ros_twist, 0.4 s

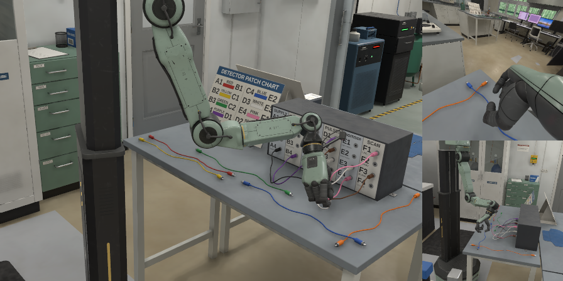R 561 -253 85, 33 -22 -92, -64 -76 -5, 14, tips 22 33 128, 23 80 130, 8 53 90, -13 49 79. Base. Camera -266 -1411 831, 32 87 -37, 95 -32 4

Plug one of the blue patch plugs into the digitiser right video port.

twist: {linear: {x: 0.038, y: -0.187, z: -0.076}, angular: {x: -0.06, y: 0.05, z: -0.20}}
gripper: {position: 0.014}
thumb: {thumb_x: 0.000, thumb_y: 0.000, thumb_z: 0.000}
index: {index_x: 0.000, index_y: 0.000, index_z: 0.000}
middle: {middle_x: 0.000, middle_y: 0.000, middle_z: 0.000}
ring: {ring_x: 0.000, ring_y: 0.000, ring_z: 0.000}
cmd_vel: {linear: {x: 0.000, y: 0.000}, angular: {z: 0.000}}
